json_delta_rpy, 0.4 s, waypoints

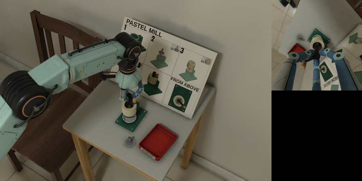R 607 -9 173, 1 -1 -100, 93 38 0, 15, tips 0 -15 145, 13 8 146, -14 7 145. Base. Camera 136 -567 1128, 42 46 -79, 74 -67 0

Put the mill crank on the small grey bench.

{"arm": {"position": {"x": 0.0, "y": 0.0, "z": 9.0}, "rotation": {"roll": 0.0, "pitch": 0.1, "yaw": 0.0}, "grip": 0.00, "thumb": {"thumb_x": 0.0, "thumb_y": 4.1, "thumb_z": -2.0}, "index": {"index_x": -6.0, "index_y": -3.0, "index_z": -3.0}, "middle": {"middle_x": 6.3, "middle_y": -3.1, "middle_z": -3.2}}}
